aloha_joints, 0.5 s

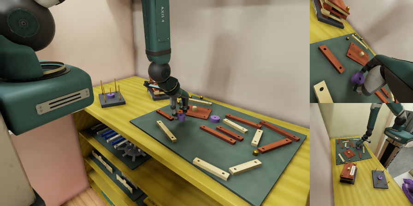R joints 19 48 128 -33 -10, 490 -142 56, -2 -10 -99, 98 -20 0, 18, tips 15 23 124, 15 70 125, 6 44 69. Torso joints 756. Base. Camera -106 -461 424, 72 55 -42, 60 -80 -1
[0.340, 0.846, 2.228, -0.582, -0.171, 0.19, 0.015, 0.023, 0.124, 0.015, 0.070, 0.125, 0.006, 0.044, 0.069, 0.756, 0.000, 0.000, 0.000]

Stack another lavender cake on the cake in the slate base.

[0.340, 0.769, 2.259, -0.536, -0.171, 0.04, 0.016, 0.031, 0.123, 0.017, 0.062, 0.124, 0.006, 0.044, 0.063, 0.756, 0.000, 0.000, 0.000]
